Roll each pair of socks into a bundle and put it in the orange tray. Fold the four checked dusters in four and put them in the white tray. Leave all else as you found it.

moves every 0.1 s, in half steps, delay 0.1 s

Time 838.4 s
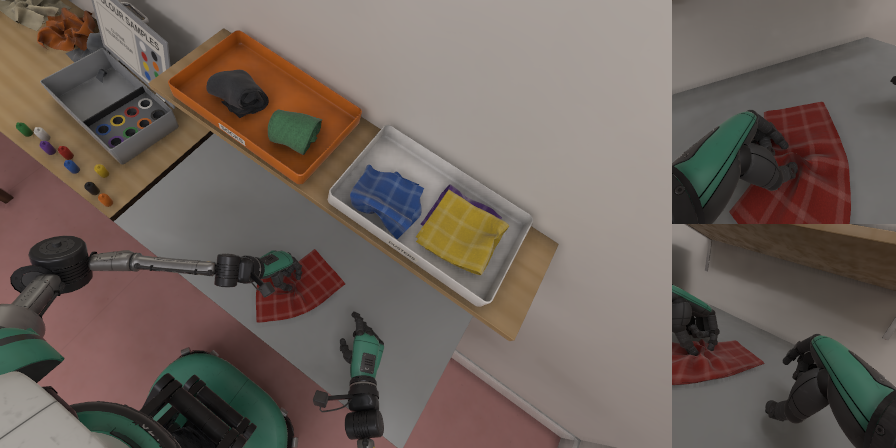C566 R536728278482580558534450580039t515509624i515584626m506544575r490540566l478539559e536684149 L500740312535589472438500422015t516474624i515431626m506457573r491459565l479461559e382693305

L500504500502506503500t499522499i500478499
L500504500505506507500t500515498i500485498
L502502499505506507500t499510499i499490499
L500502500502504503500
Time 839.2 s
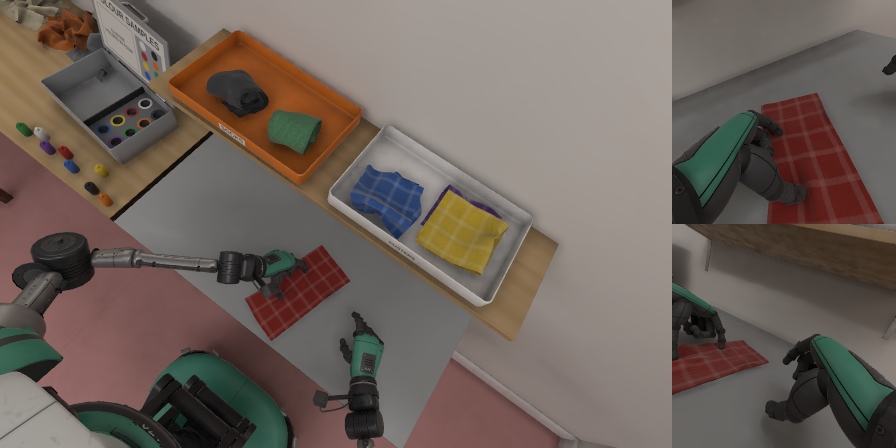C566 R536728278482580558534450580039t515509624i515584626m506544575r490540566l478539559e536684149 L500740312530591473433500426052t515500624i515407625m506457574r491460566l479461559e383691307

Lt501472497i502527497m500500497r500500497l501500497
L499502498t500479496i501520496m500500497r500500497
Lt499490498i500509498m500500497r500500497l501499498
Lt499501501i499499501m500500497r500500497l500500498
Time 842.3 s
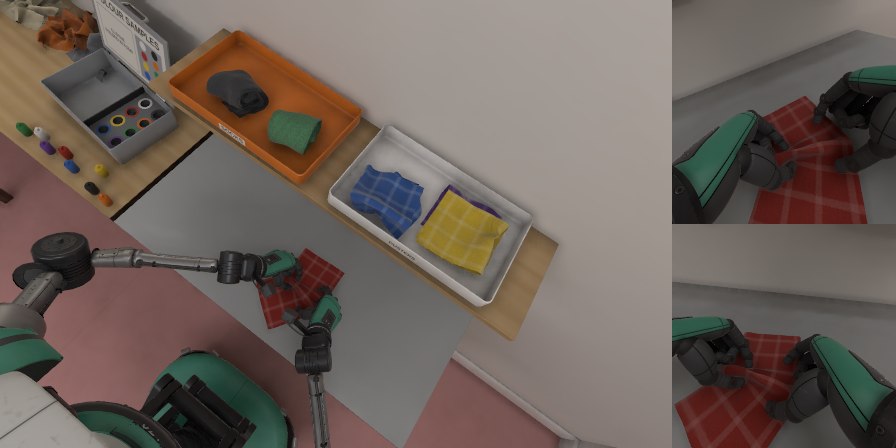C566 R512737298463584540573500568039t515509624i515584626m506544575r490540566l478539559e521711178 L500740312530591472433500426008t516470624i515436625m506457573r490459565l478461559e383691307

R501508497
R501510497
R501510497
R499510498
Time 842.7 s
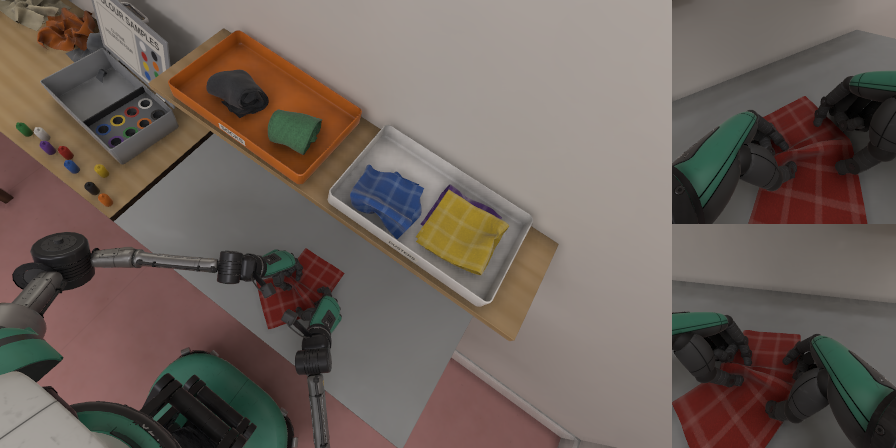C566 R512739298463584540573500568039t515509624i515584626m506544575r490540566l478539559e520711178 L500740312530591472433500426008t516470624i515436625m506457573r490459565l478461559e383691307

R499510498
R500510500e503498498
R500510500
R500500500 L500500500
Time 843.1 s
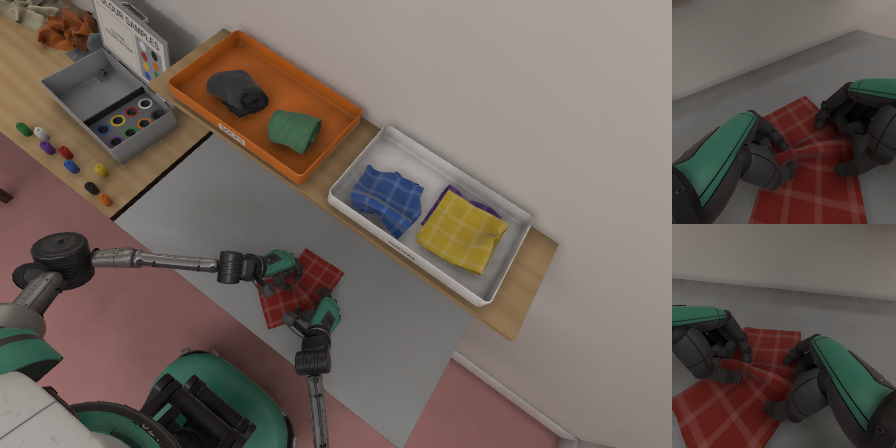C566 R512740298463584540573500568040t516509624i515584626m506544575r490540566l478539559e520711177 L500740312530591472433500426008t516470624i515436625m506457573r490459565l478461559e383691307

hold
Rt498500500
Rt498500500
hold
hold
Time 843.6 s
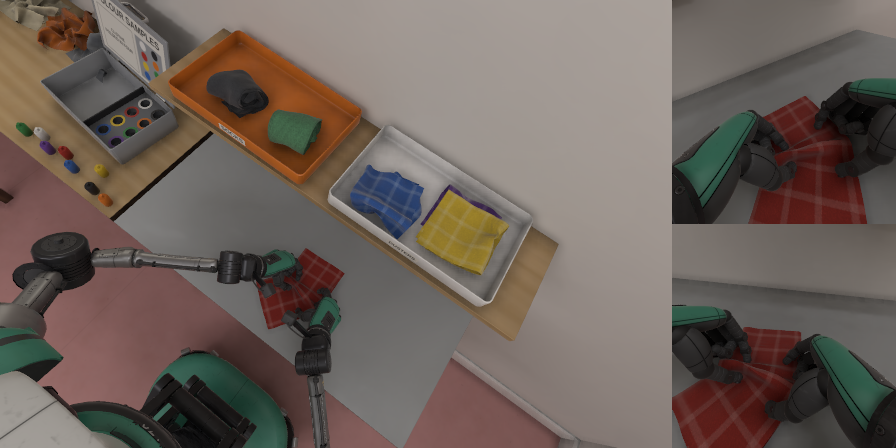C566 R512740297463584539573500568040t516509625i515584626m506544575r490540566l478539559e521711177 L500740312530591472433499426008t515470624i515436625m506457573r490459565l478461559e383691307

hold
R500502500t498501500 L500502500
R500506500 L500506500
R500508500 L500508500
R500510500
hold
Rt497501500 L500510500
Rt496501499
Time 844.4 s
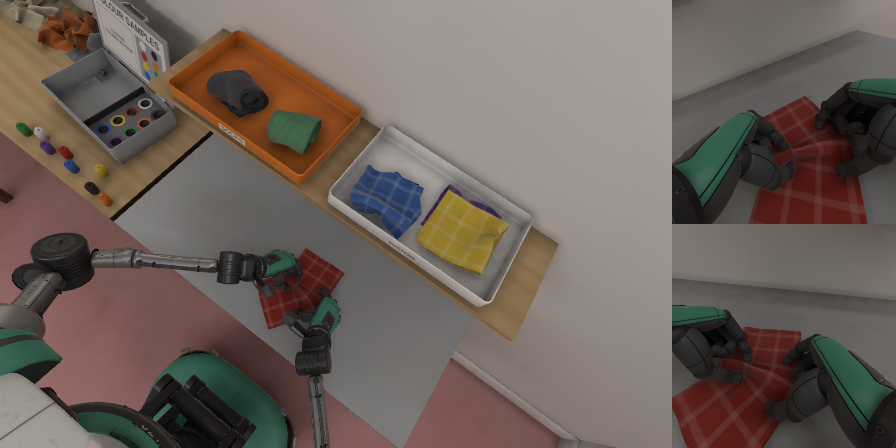C566 R512740297463584540573500569040t516509625i515584626m506544575r490540566l478539559e521711177 L500740312530591473433500426008t516470623i515436625m506457573r490459565l478461559e383692307

Ri499500500
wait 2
Rt498504501i500497500 Lt500499500i500502500
Rt499506501i500495500 Lt500491498i501510498m500500499r500500499l501500499
R500510500 Lt501481494i503519493m500500497r500500497l501500497
Rt499504500i500495500 L500508500t502476491i504524490
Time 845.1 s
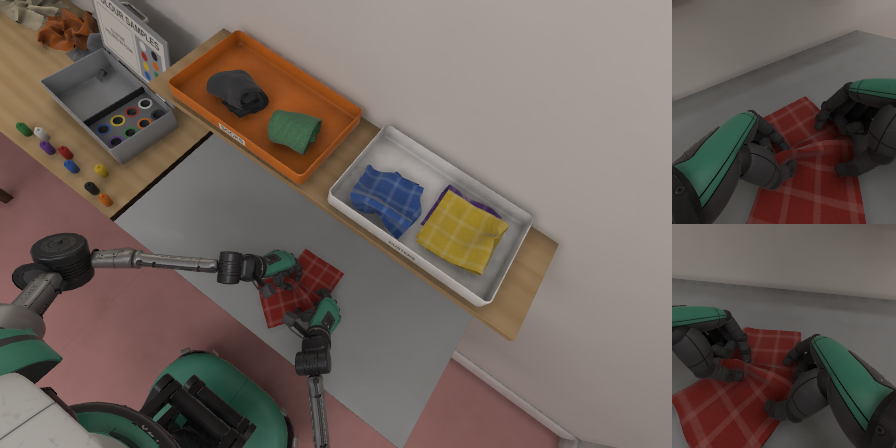C566 R511740297463584540573500569037t517511625i515582626m506544575r490540566l478539559e521711177 L500740312530591473433500426001t517465623i516441624m506457572r490459564l479461558e383692307

Rt498503500i500495500 Lt501480492m500500497r500500497
Rt498503500 L501506502m500500497r500500497l500500498
R500510500t497504500i499495500 L501508502m500500497l500500498
Ri499495500 Lt500480492i500520491m500500497r500500497l500499498
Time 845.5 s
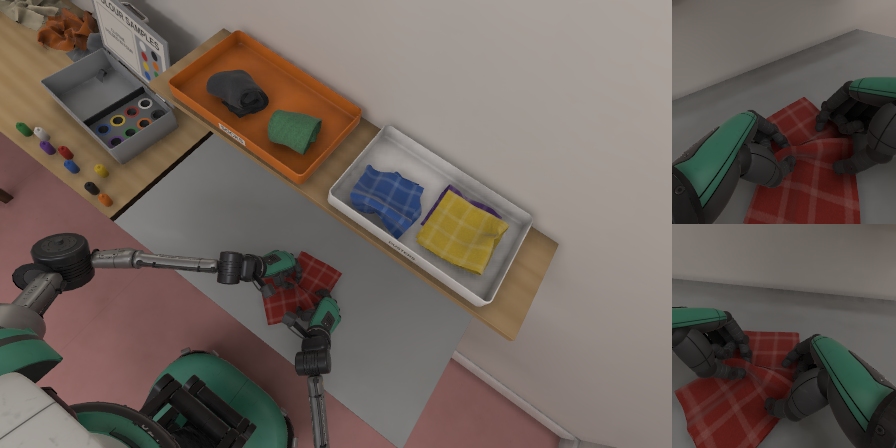C566 R511740297463584540573500569033t518512625i516578626m506544575r490540566l478539559e521711177 L500741312530591472433500426000t518462622i520444623m506457568r490460560l479460555e383692306

Rt497505500i499495500 Lm500500497l500499498
Ri500494500 L500508500t500479491i500521490m500500497r499499497l500499498
Rt498505500i500494500 Li500522490m500499498l500499498
Ri500494500 L500510500m500499498
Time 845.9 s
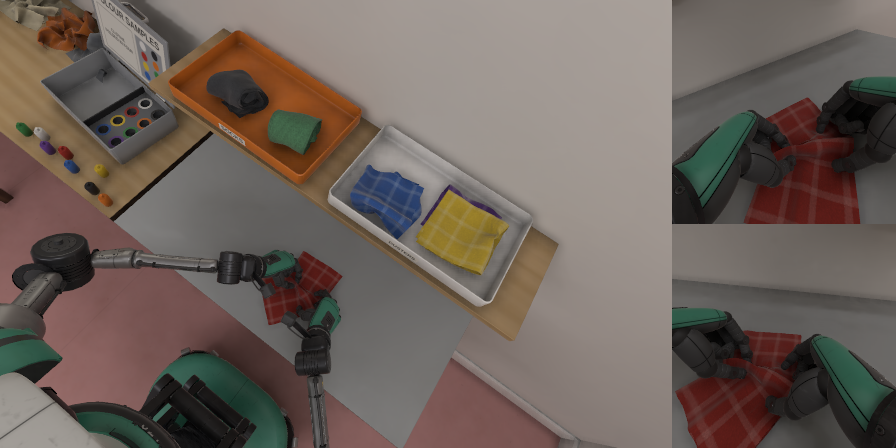C566 R511740298463584540573499569028t518515625i515573626m506543575r490540566l478539559e520711177 L500741312530591472433500426000t519462622i519444624m506457564r490459557l479459552e383692306

R500512500t498505500i500494500 Lt500478491r500499499l500499499
Rt497505499i500493499 Lm500499499r500498499
Rt497506499i500493499 Li504522490
Ri500494500 L498510501t501477490
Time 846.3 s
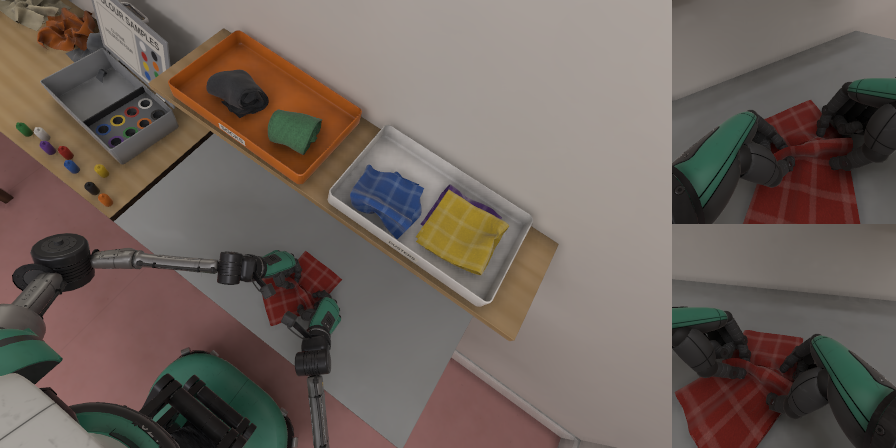C566 R512740298463584540573499568021t518519625i516567625m506543575r490540566l478539559e520711177 L500741311531591473433500426000t517462623i516444624m506455563r490457556l478458551e383692306

Rt497504500 Li504523489
Rt497504500i500496500 Lt501477490
Rt498504500i500494500
Rt498505500i500494500
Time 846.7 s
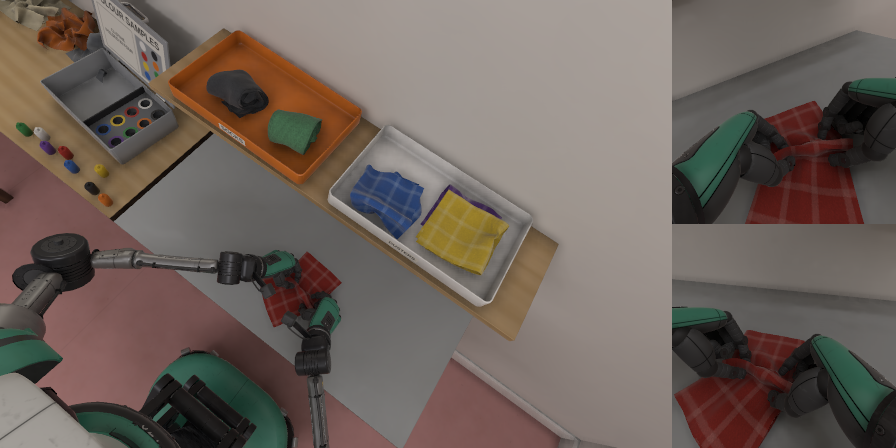C566 R512740298463584540573499568015t517523624i516563626m506544575r490540566l478539559e520711177 L500741311531591473433500426000t517462623i517444624m506455563r490457556l478458551e383692306

Rt497505500i500494500
Rt497505500i500493500
Rt498505500i501493500
Rt498506500i501492499
